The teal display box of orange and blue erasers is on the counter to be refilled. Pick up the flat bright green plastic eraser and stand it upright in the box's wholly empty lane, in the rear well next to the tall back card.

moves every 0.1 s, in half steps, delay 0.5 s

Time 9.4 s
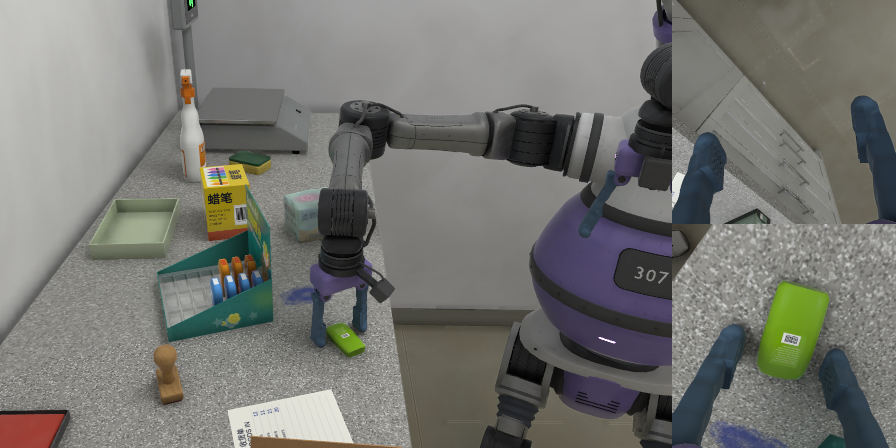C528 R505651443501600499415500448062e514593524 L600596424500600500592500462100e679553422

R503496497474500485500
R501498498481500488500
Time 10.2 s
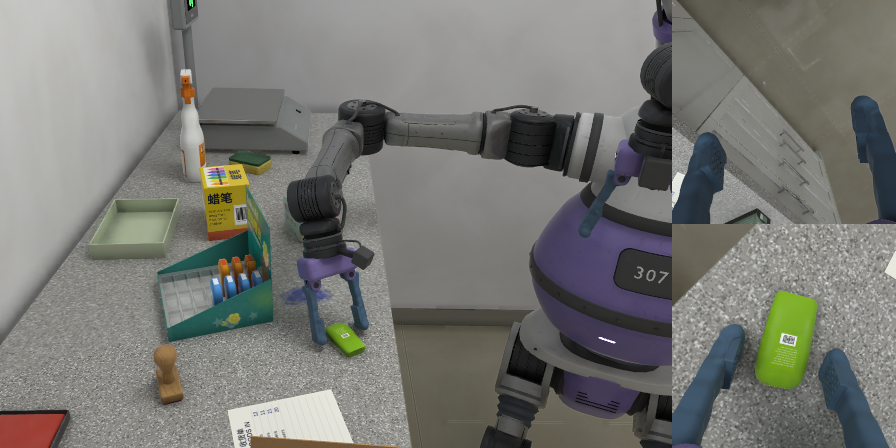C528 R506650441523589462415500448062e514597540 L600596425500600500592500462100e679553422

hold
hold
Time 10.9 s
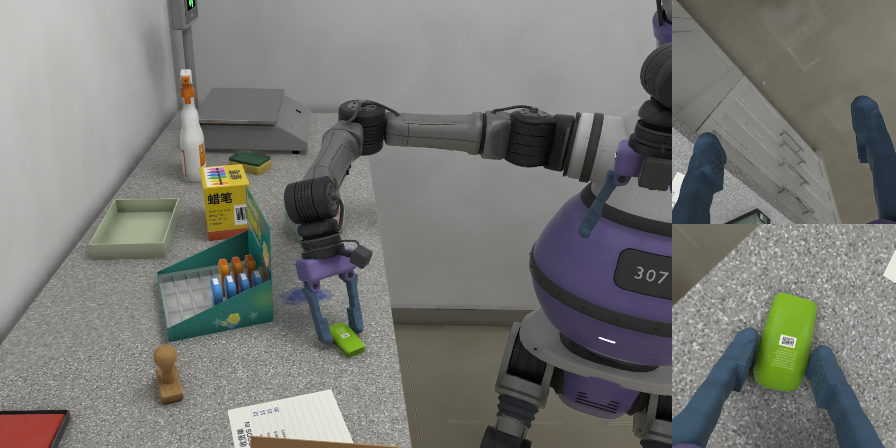C528 R506650441524589461415500447038e514597540 L600596425500600500592500462100e679553422

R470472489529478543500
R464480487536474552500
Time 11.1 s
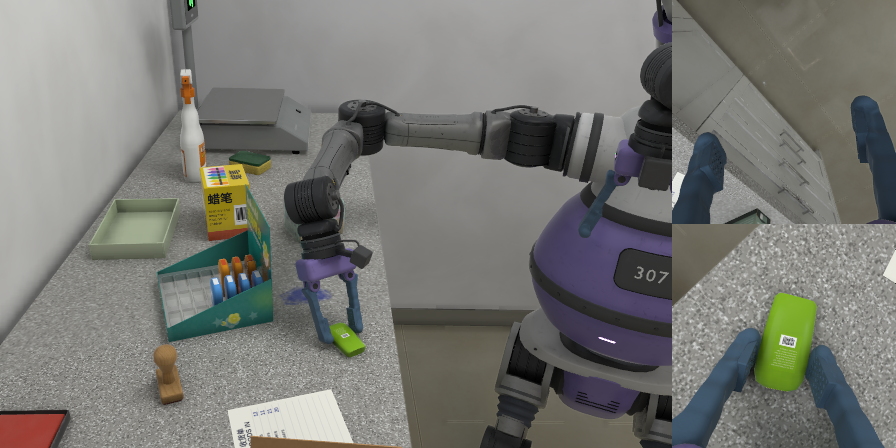C528 R506650441524589461415500447038e514597540 L600596425500600500592500462100e679553422

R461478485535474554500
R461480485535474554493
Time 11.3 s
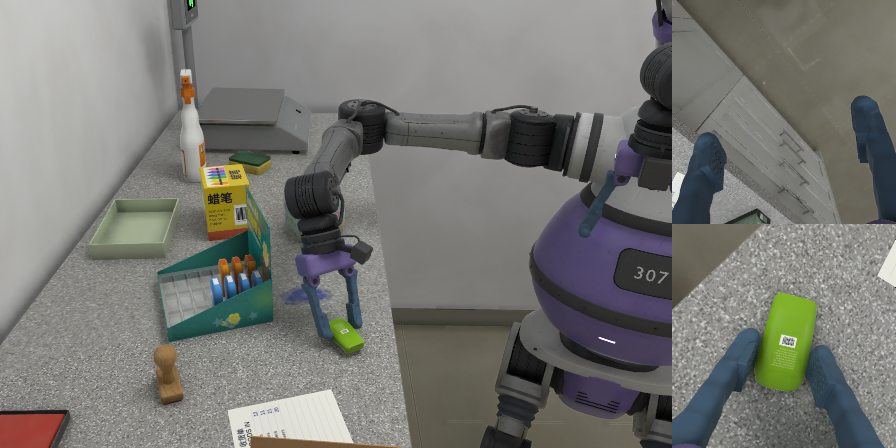C528 R505646441521591464416498446039e514595539 L600596425500600500592500462100e679553422

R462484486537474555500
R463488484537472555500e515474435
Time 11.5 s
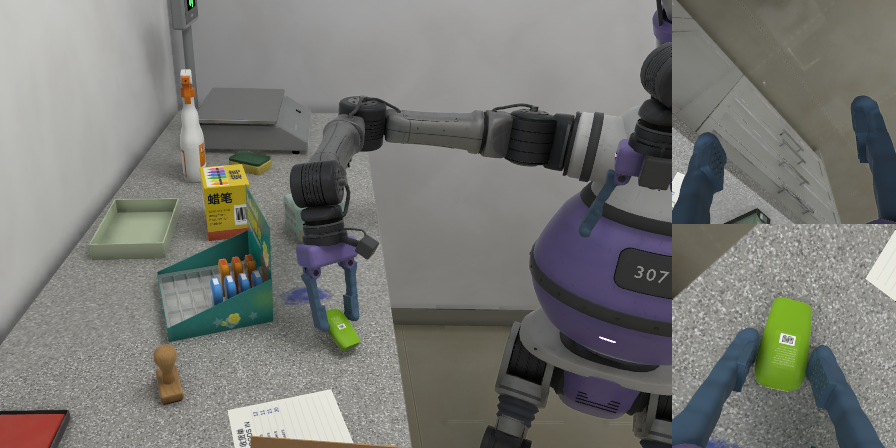C528 R502643440509596475422491439040e514593532 L600596425500600500592500462100e679553422

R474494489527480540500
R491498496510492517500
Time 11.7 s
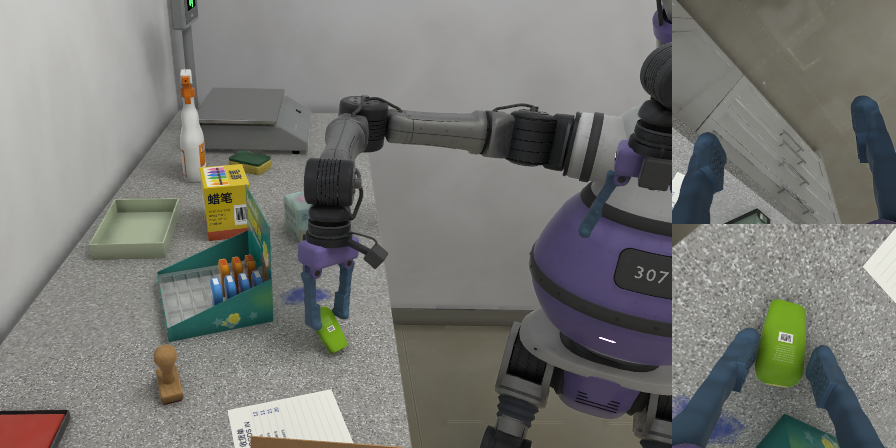C528 R498640438491599488431485429040e514590524 L600596425500600500592500462100e679553422

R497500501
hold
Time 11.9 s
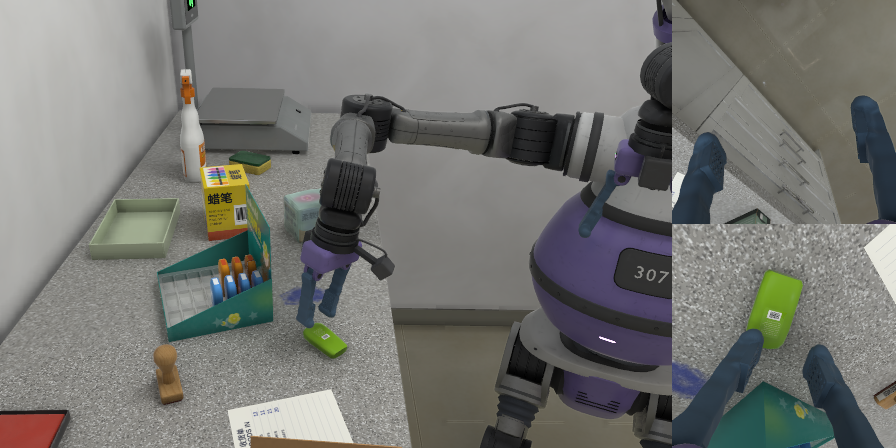C528 R494638437471596500442482421033e516588517 L600596425500600500592500462100e679553422

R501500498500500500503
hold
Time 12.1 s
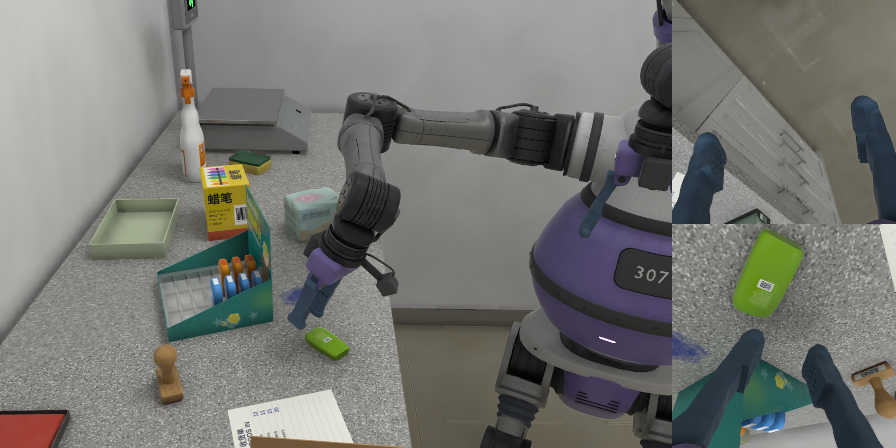C528 R491637435456589507451483414033e517585512 L600596424500600500592500462100e679553422

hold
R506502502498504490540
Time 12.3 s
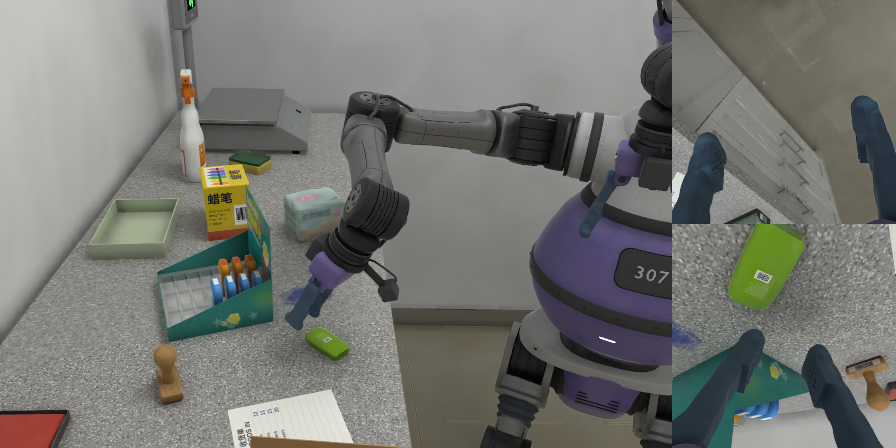C528 R490637435454588508453483414033e517585511 L600596425500600500592500462100e679553422

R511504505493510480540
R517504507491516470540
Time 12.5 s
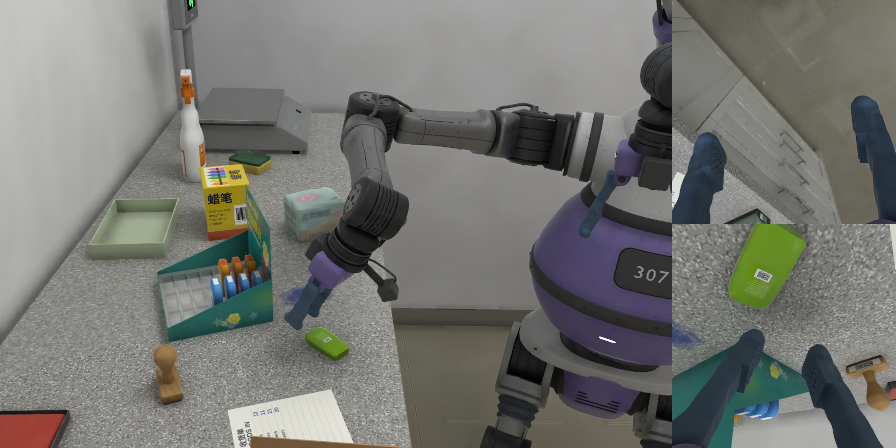C528 R490637435454588508453483414034e517585511 L600596424500600500592500462100e679553422

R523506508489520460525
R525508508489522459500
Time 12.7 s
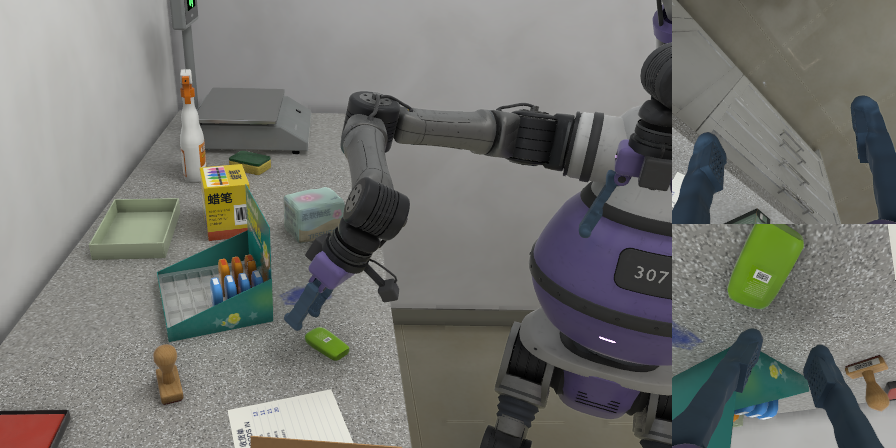C528 R490637435454588508453483414036e517585511 L600596425500600500592500462100e679553422

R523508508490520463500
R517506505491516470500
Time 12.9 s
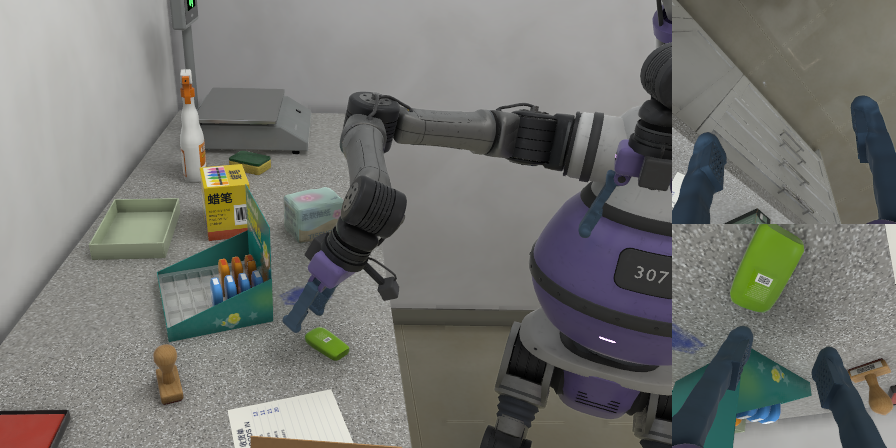C528 R492638436461592507448484416075e517586512 L600596424500600500592500462100e679553422

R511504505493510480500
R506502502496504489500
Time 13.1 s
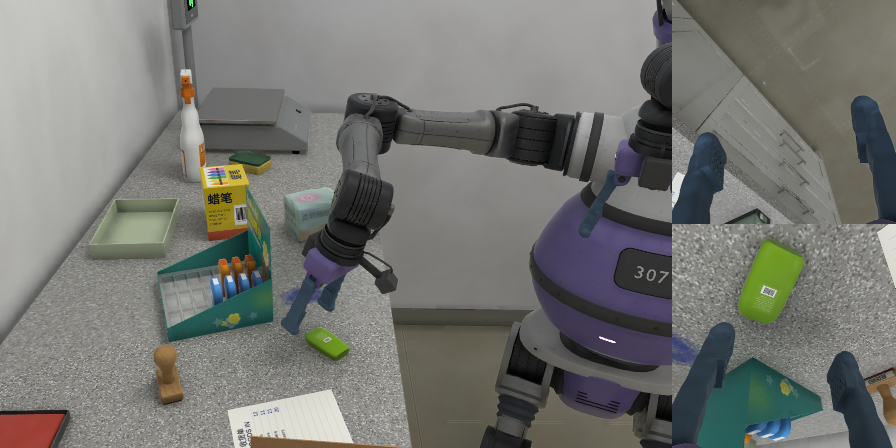C528 R494638437475597506440489421076e516587513 L600596425500600500592500462100e679553422

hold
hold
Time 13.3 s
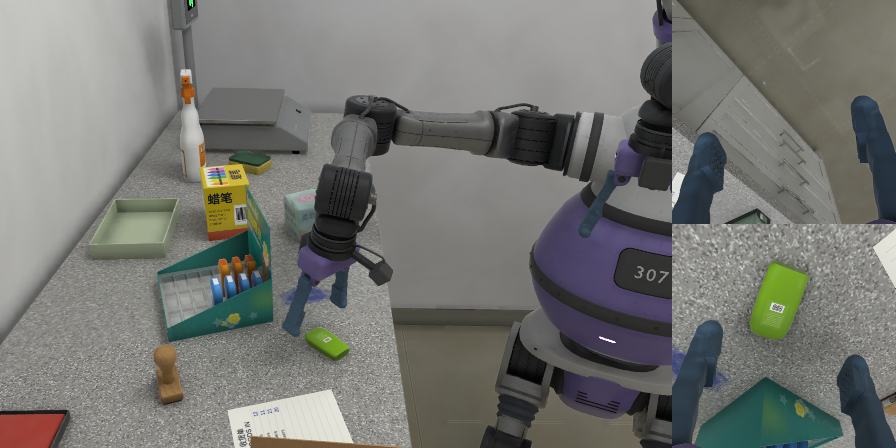C528 R497639437490599503433496426100e516588515 L600596425500600500592500462100e679553422

R497520503500500500466
R495538507500500500460
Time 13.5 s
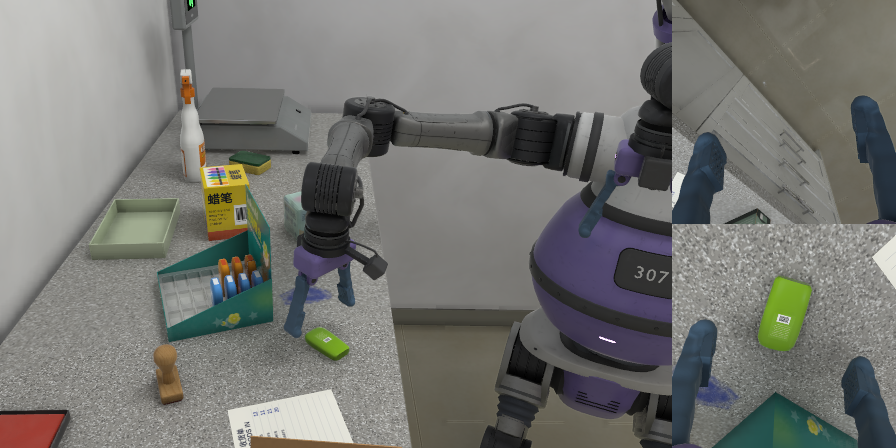C528 R498640438498600501429499429100e516589516 L600596425500600500592500462100e679553422

R495544507500500500460
R496540505500500500460
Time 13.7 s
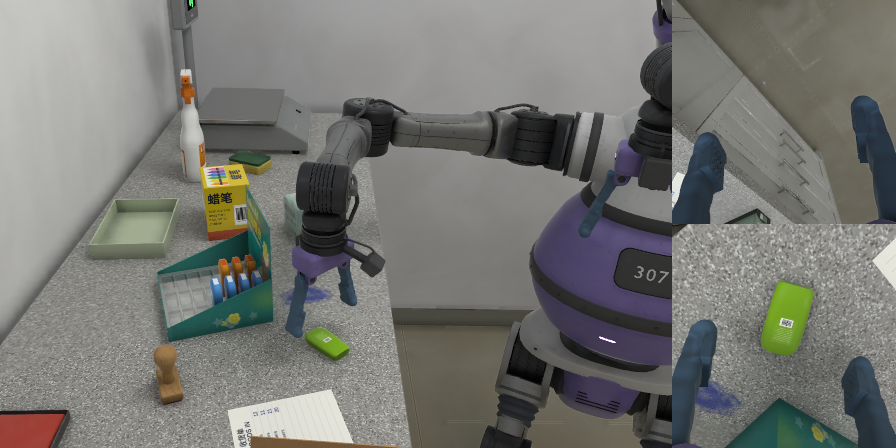C528 R498640438500600500429500429100e515589516 L600596425500600500592500462100e679553422

R497528501500500500470
R498516499
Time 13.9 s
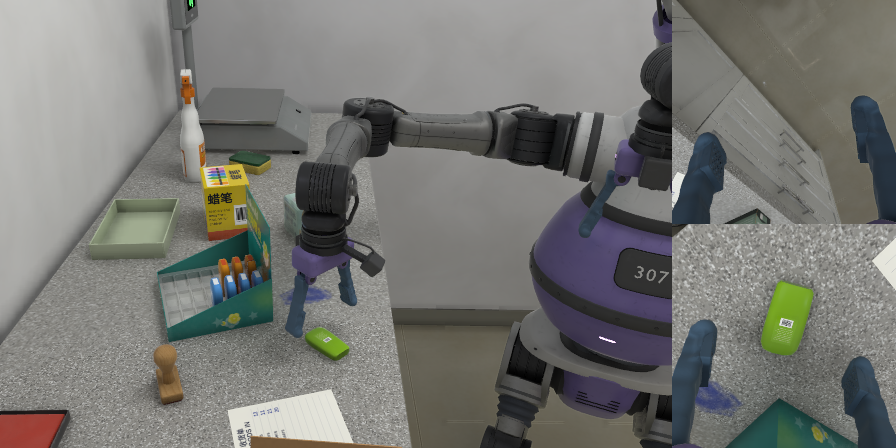C528 R498641438500600500429500429100e515590517 L600596425500600500592500462100e679553422

hold
R500502500500500500480
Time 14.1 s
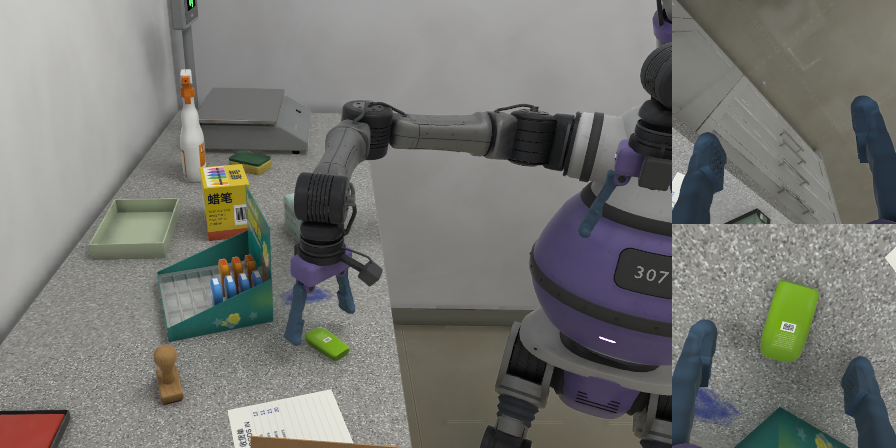C528 R497646439500600500429500429086e515591517 L600596425500600500592500462100e679553422

hold
hold
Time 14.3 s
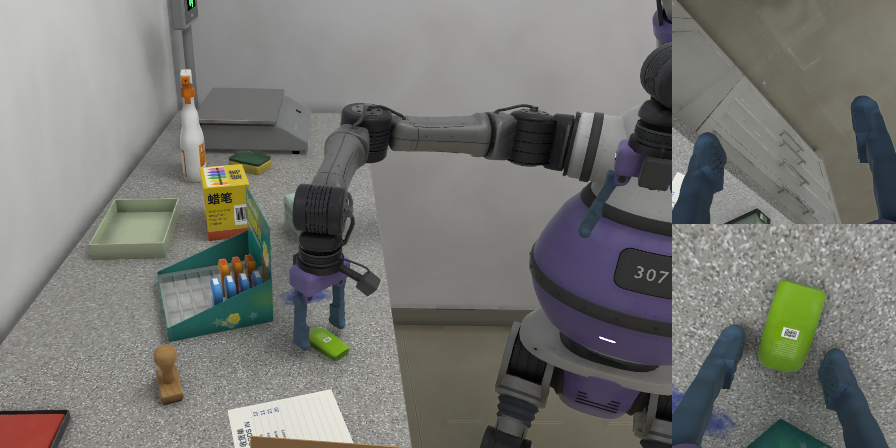C528 R497650439500600500429500429060e515593517 L600596425500600500592500462100e679553422

R500500500500500500495
R502498501500502500500
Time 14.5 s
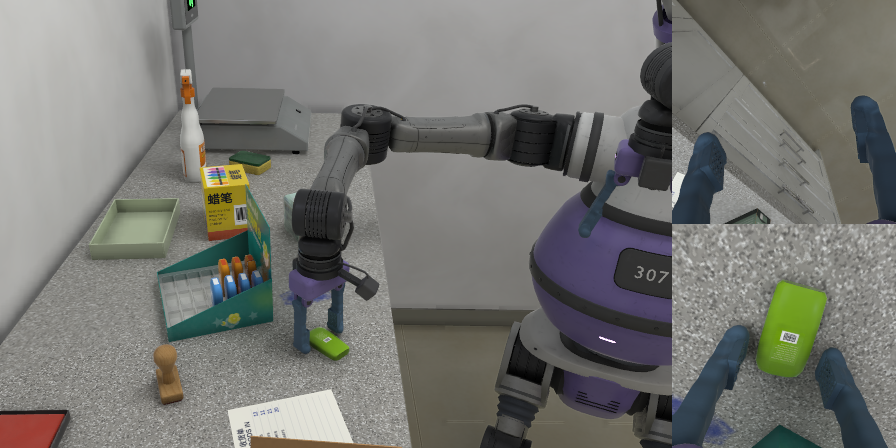C528 R497651439500600500429500429056e515593517 L600596425500600500592500462100e679553422

R506488502500508500500
R509480504500514500500
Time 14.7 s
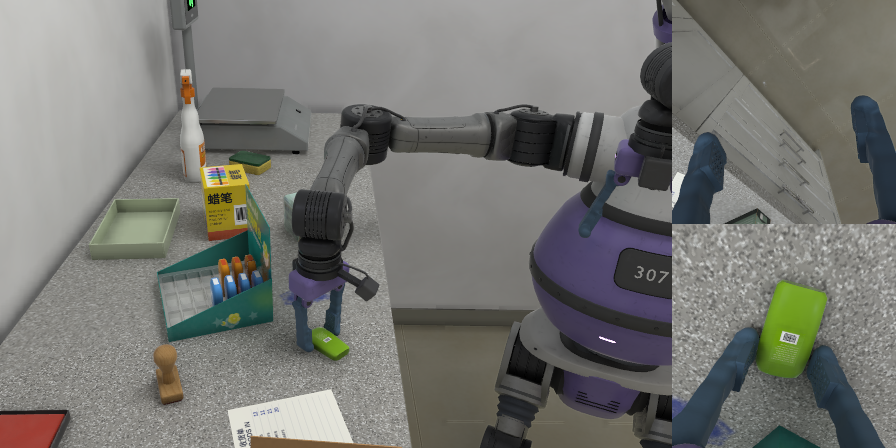C528 R497651439500600500429500429039e515593517 L600596425500600500592500462100e679553422

R518486508500530500500
R528496512500542500500
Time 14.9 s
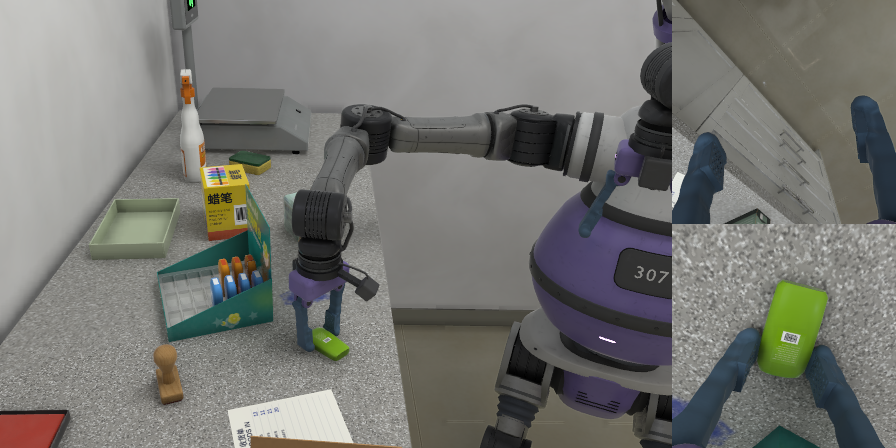C528 R497651439500600500429500429039e515593517 L600596425500600500592500462100e679553422

R521508511500534500500
R512514507500520500500
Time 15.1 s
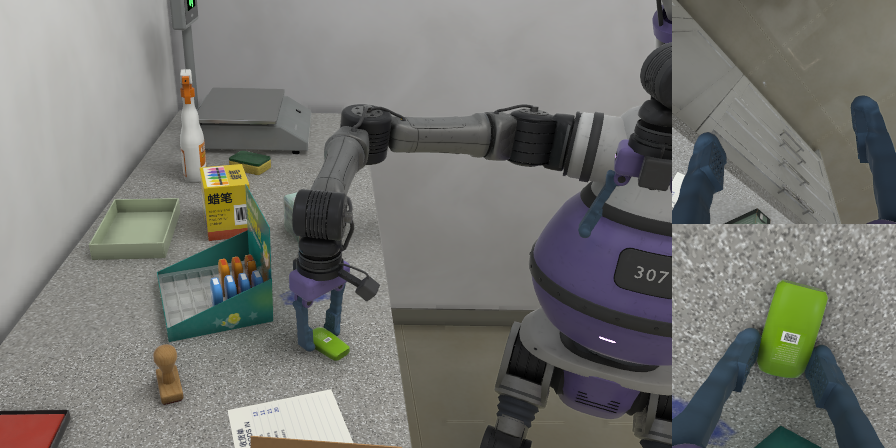C528 R498650439500600500427500431039e515593518 L600596424500600500592500462100e679553422

R506514502501510498500
R502508501e501492498
